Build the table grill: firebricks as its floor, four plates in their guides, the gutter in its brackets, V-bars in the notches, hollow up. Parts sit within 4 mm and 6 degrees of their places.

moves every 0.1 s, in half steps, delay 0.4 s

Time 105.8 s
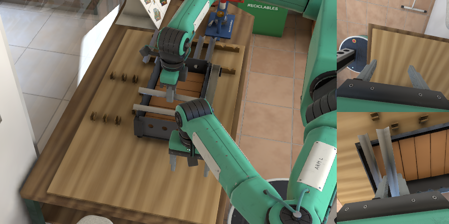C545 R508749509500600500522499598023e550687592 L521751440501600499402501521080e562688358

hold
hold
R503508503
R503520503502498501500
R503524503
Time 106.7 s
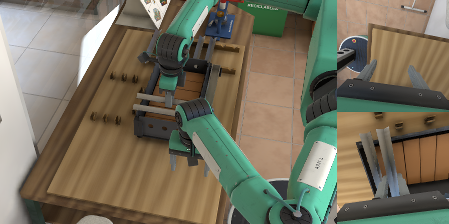C545 R508754509500600501520499598023e549689591 L521751440501600499402501521080e562688358

hold
hold
hold
hold
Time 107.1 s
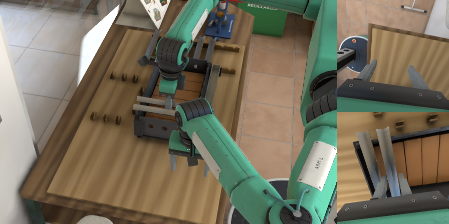C545 R507755509500600501520499598029e549690591 L521751440501600499402501521080e562688358

hold
hold
R503498503
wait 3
R505476505500502500500
R508456512500506500507
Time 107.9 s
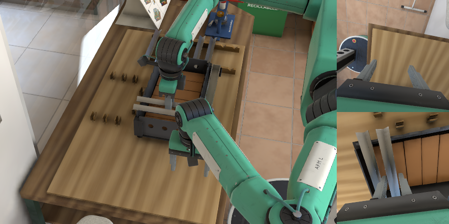C545 R507755509500600501521499598029e549690591 L521751440501600499402501521080e562688358

R515458531500514500500
R524476550500522500500e516482545
R530488566498530501500e525482564
R532498574498536501500e529492569
R533502578500536500500
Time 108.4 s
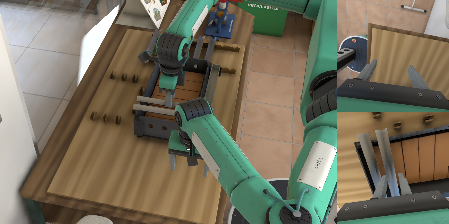C545 R509749512500600501526499597036e550686595 L521751440501600499402501521080e562688358

R535502577500536500500
R535500576500536500500
R535500576500536500500
R535502576499536498500
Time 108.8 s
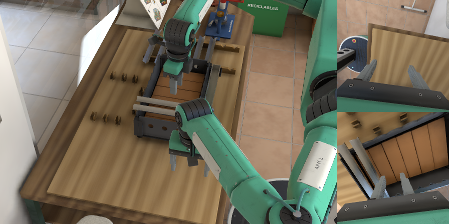C545 R515748527500600500549500587036e557684610 L521751440501600499402501521080e562688358

R533502578499536498500
R533502578502536499500
R535502576502536499500e553496558
R535502576500536500500e556494555
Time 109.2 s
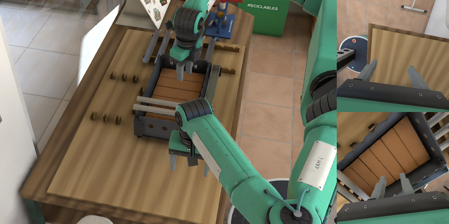C545 R521748542500600500568500573036e566684625 L521751440501600499402501521080e562689357

R533500578500536500500
R533502578500536500500
R533506578500536500500
R535516576500536500500
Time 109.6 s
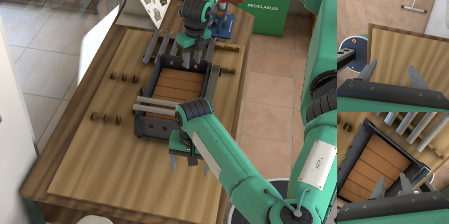C545 R529749558500600500586499552036e578683638 L521751440501600499402501521080e562688357

R535526576500536500500
R533538578500536500500e566516538
R533548578500536500500
R533552578502536499500
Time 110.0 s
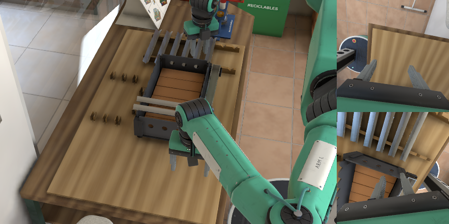C545 R536751577500600500597500523036e593685650 L521751440501600499402501521080e562688357

R534552574502536499500
R529544563500530500500
R521532546500522500500
R513518525
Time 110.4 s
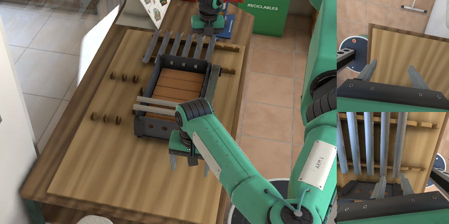C545 R543761593500600500600500496036e608690658 L521751440501600499402501521080e562689357

hold
R502498499500500500500
hold
R502498499
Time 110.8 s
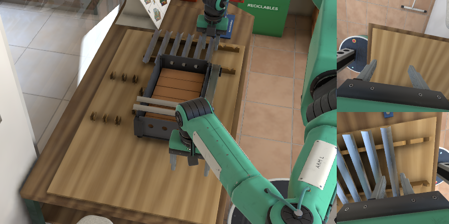C545 R548768603500600500598500479036e618694661 L521751440501600499402501521080e562689358

hold
R501500498
hold
hold
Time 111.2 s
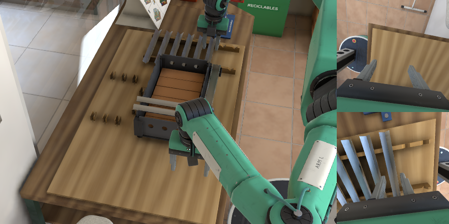C545 R548769604501600500598499479036e618694661 L521751440501600499402501521080e562689358

hold
R500514500
R501528502
R501532502
R502528501
R502516501
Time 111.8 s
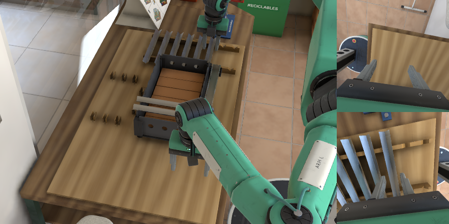C545 R548769603500600500598500479036e617695661 L521751440501600499402501521080e562689358

hold
hold
R502498499500500500464
hold
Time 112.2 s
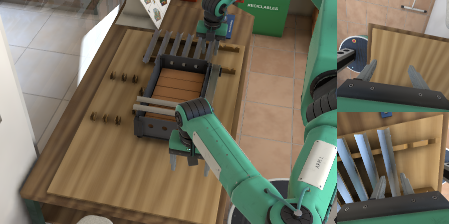C545 R548776604501600500598499479036e616697661 L521751440501600499402501521080e562689358

hold
hold
R502494499
R499474498e495484497
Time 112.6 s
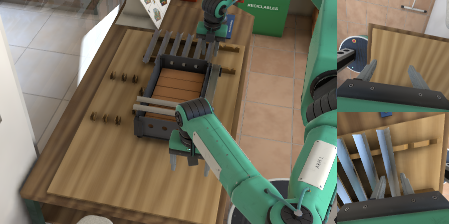C545 R548776604501600500598499479023e616697661 L521751440501600499402501521080e562689358

R499448496
R499422490500496500500
R498408486500492500500
R495404481500490500500
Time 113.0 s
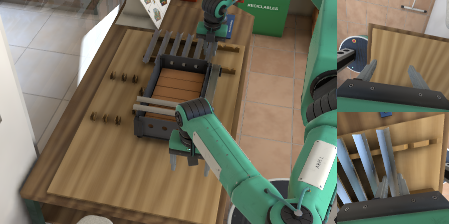C545 R547774604501600500598499479023e616696661 L521751440501600499402501521080e562689358

R494412477500488500500
R493438475500486500500e476470488
R492468471500484500500
R485486459500478500500
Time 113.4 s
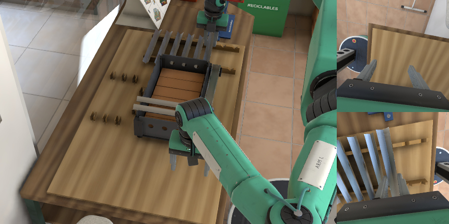C545 R546758601500600500599500483023e616689661 L521751440501600499402501521080e562689358

R477494444500470500500
R472498433500466500500
R471500429501464502500
R471498429501464502500e429494461
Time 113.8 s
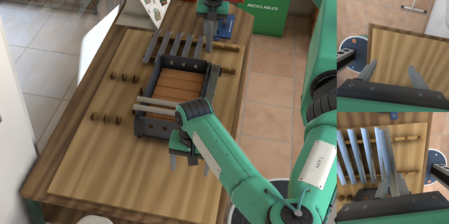C545 R544747595501600500600500494023e610685658 L521751440501600499402501521080e562689358

R473496429498464501500e433490458
R473498431498464501500
R471498431500464500500
R471498431500462500500
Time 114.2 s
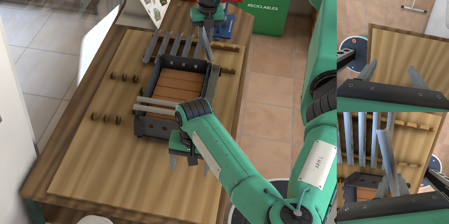C545 R538747581500600501598500520023e595684651 L521751440501600499402501521080e562688358

R471498431500462500500
R471498431498464501500
R473496431498464501500e445498442
R473496431501464502500
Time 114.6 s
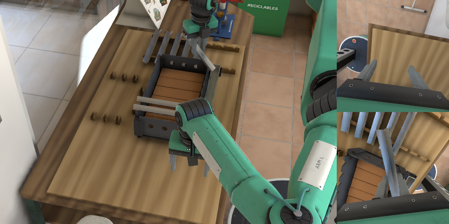C545 R531747566501600501589499546023e581683640 L521751440501600499402501521080e562688358

R471498431501464502500
R472498433500464500500
R472498433498464501500
R474498433498464501500
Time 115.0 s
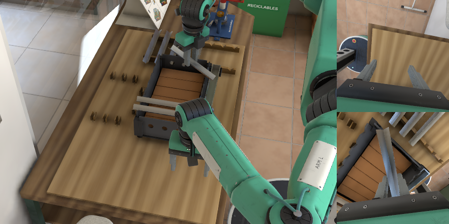C545 R524747550501600500572499569023e569683628 L521751440501600499402501521080e562688357

R474498433500464500500
R474496433501464502500
R475498436499466502500
R481506451498474501500
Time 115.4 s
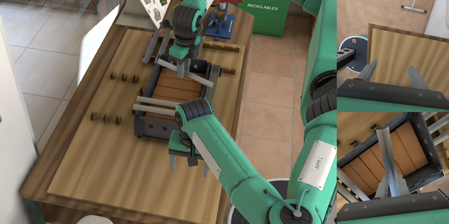C545 R517747535501600500551499586023e560684615 L521751440501600499402501521080e562688358

R487514468500484500500
R494510487500492500500
R501502498
hold
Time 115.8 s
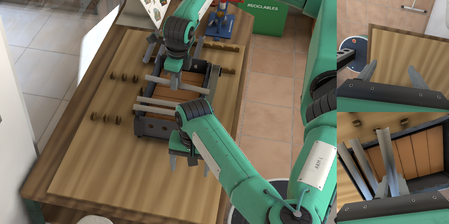C545 R510748520500600500525500597023e553686602 L521751440501600499402501521080e562688358

hold
hold
hold
hold
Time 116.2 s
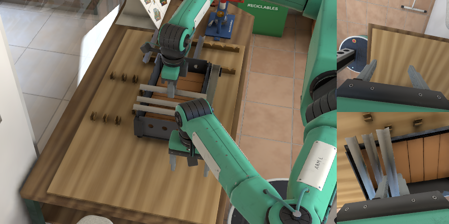C545 R510750518501600500521500598023e552687600 L521751440501600499402501521080e562688358

R503496503
hold
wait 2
R501508502501498502500
R501518502
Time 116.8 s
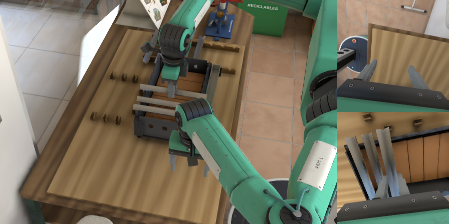C545 R510750518501600500522500598023e552687600 L521751440501600499402501521080e562688358

R502524501
R502522501e499506498
R502512501
R502500501500500500510
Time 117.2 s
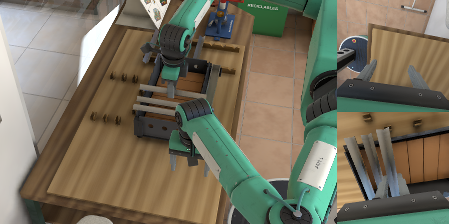C545 R509752518500600501521499598023e552688600 L521751440501600499402501521080e562688358

R504498501500500500506
hold
hold
hold
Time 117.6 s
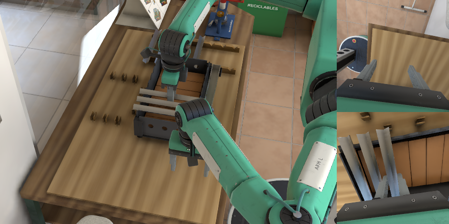C545 R509755518500600501521499598033e552689600 L521751440501600499402501521080e562689358

hold
hold
hold
hold
R503476505500502500500
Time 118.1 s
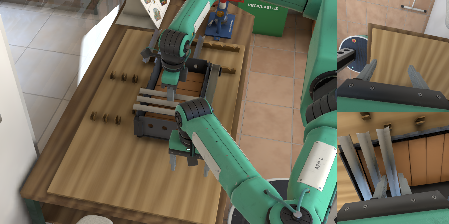C545 R509755518500600501521499598029e552689600 L521751440501600499402501521080e562689358

R505456511500506500507
R510458528501514502500
R517476547501522502500
R521490563500530500500
R523498570499534498500
R523500570500536500500
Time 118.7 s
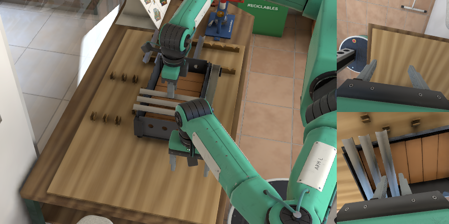C545 R511748522499600501528499596029e553685603 L521751440501600499402501521080e562689358

R523502570500538500500
R525502570500536500500
R526502572500536500500
R524500572500536500500
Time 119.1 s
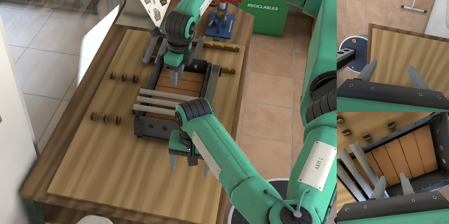C545 R514748535500600501549499587036e560684615 L521751440501600499402501521080e562689358

R524502572500536500500e543496553
R524502572500536500500e545496550
R523502570500536500500e546500548
R523502570499536498500e548506547
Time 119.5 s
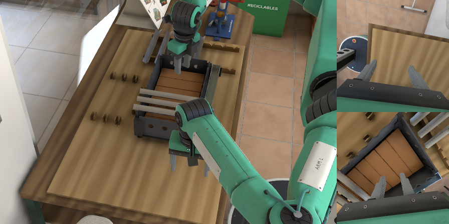C545 R519749550500600501571500571036e569684628 L521751440501600499402501521080e562689357

R524500572499536498500e549504545
R524504572500536500500e551502542
R524510572500536500500
R524518572500536500500
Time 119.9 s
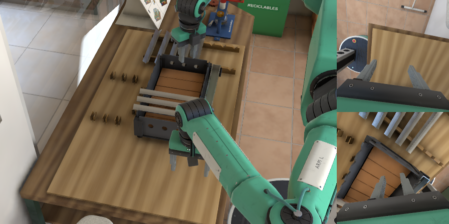C545 R524749566500600500587500549036e579684639 L521751440501600499402501521080e562689357

R524528572500536500500
R524538572500536500500
R524546572500536500500
R526550572502536499500
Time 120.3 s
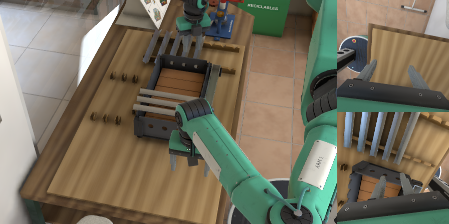C545 R529752581501600500597499523036e591686649 L521751440501600499402501521080e562688357

R525552568502536499500e546518523
R519542557501530502500
R513530542501522502500
R509516525
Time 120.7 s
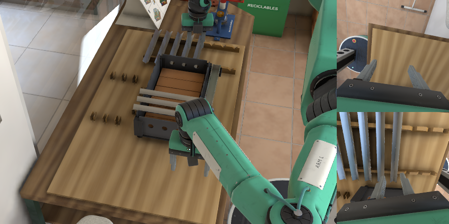C545 R534763598501600500600499492036e603691656 L521751440501600499402501521080e562688357

R504504507500504500500
hold
hold
hold
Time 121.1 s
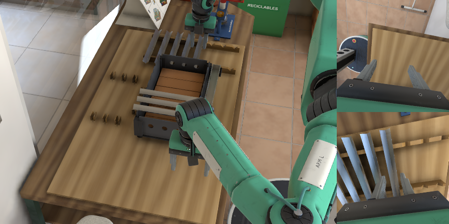C545 R536769606500600500598500479036e610694659 L521751440501600499402501521080e562688357

hold
hold
R501498498
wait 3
R501514504
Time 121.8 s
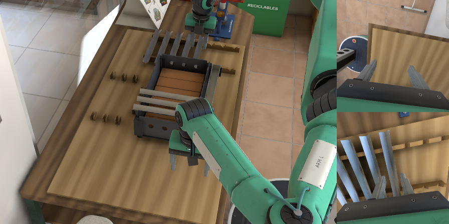C545 R536769606500600500598500478036e610694659 L521751440501600499402501521080e562688358

R502528506500498500500
R503532503
R502528501
R502516499
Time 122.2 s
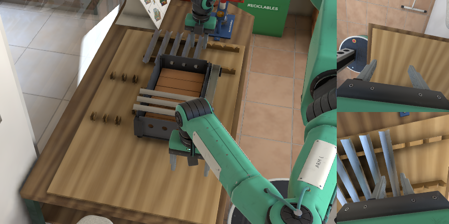C545 R536770606500600500598500478036e610694659 L521751440501600499402501521080e562688358

hold
hold
R502500499500500500464
hold
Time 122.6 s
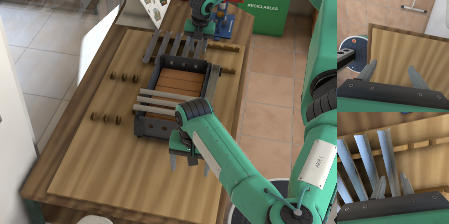C545 R536776606501600500598499479036e609697658 L521751440501600499402501521080e562688358

hold
hold
R502494501
R502474499
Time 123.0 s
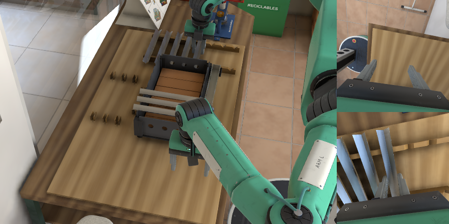C545 R536776606501600500598499479023e609697658 L521751440501600499402501521080e562688358

R501448498500498500500
R500424492500496500500
R498408484500492500500e495460495
R493404473500486500500e485456492
R489412459500478500500e474464486
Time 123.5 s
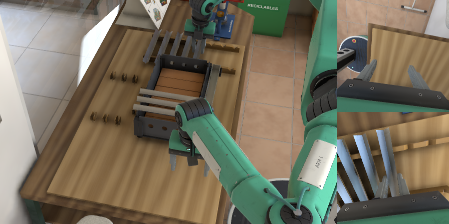C545 R536773606501600500598499480023e610695659 L521751440501600499402501521080e562688358

R486438448500470500500e459476480
R484466440500466500500e450484474
R482486434500464500500e447488473
R482494434500464500500
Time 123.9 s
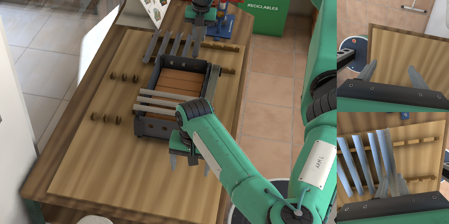C545 R535754602500600500599500488023e607687657 L521751440501600499402501521080e562688358

R483496436500464500500
R483496436501464502500
R483498436499464502500
R483498436498464501500
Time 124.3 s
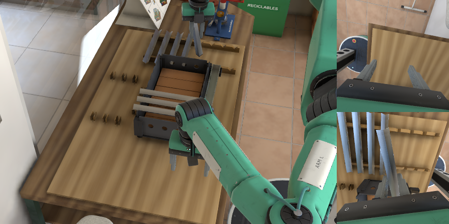C545 R531747589501600501599499514023e596684651 L521751440501600499402501521080e562688358

R483498436500464500500
R483498436500464500500
R483498436500464500500e451496455
R483498436500464500500e452494453
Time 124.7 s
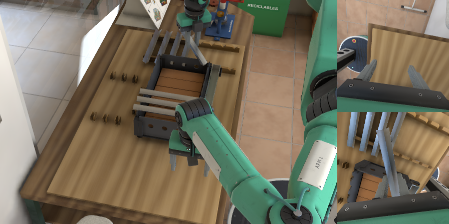C545 R526747573500600500590500543023e585684644 L521751440501600499402501521080e562688357

R481496437500464500500
R483496436498464501500
R483498438498464501500
R483498438500464500500
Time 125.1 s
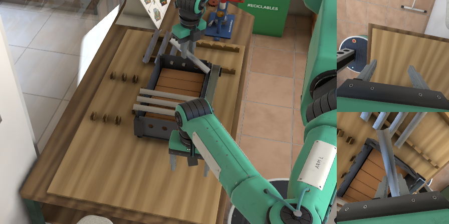C545 R522747561500600501577499564023e574683634 L521751440501600499402501521080e562688357

R483498438500464500500
R483498436499464502500
R483498438499464502500
R485498444500466500500
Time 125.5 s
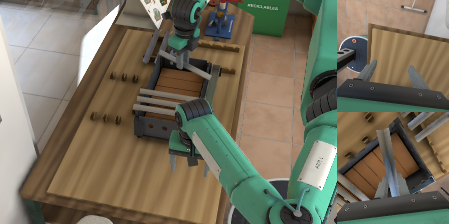C545 R517747545501600501554499584023e565684624 L521751440501600499402501521080e562688357

R489506458500474500500
R492514471500482500500
R498512486
hold
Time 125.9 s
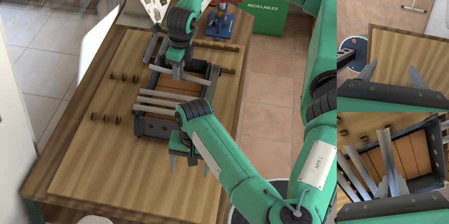C545 R513747533500600500532500595023e558685612 L521751440501600499402501521080e562688358

hold
R502496501
R502498501
R501508502500498500500
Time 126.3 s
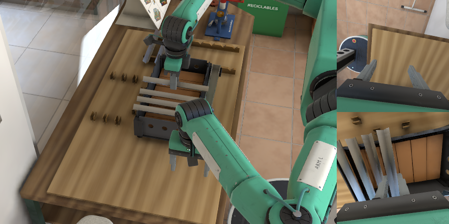C545 R511750527501600501522499598023e556687608 L521751440501600499402501521080e562688358

R501518504
R501522504
R503520503499500502500e500504500
R502510501e500500500
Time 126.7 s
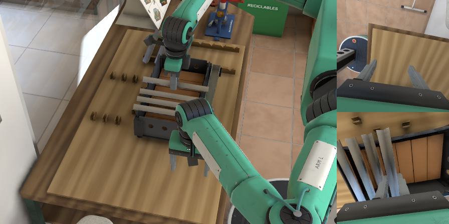C545 R511751527501600501521499598023e556687608 L521751440501600499402501521080e562688358

R502500501500500500510
R502500501500500500506
hold
hold
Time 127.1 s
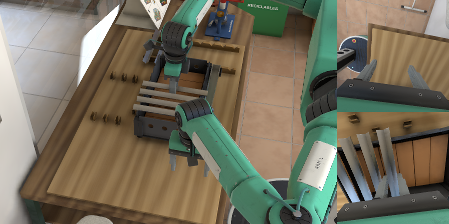C545 R511755528500600500521500598023e556688609 L521751440501600499402501521080e562689358

hold
hold
hold
hold
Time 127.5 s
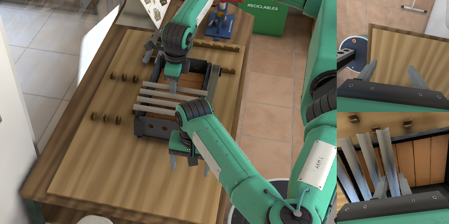C545 R511755528500600500521500598029e556689609 L521751440501600499402501521080e562688358

R505498503
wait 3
R502474506
R503454512500504500507
R507458525500514500500
R511476541500524500500
